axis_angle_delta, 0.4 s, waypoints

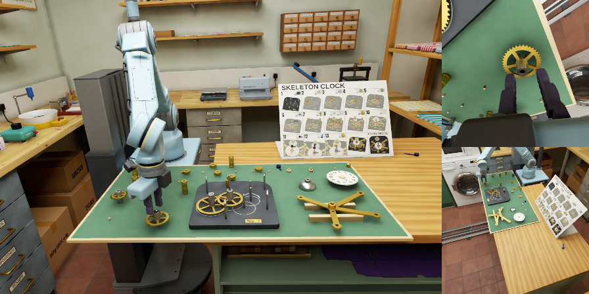R 153 -516 71, 0 0 -100, -35 -94 0, 28. Base. Camera 363 -1150 482, -6 92 -38, 100 4 -5

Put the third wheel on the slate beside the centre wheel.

position: 0.0 -0.1 -2.0
base: 0.0 0.0 0.0
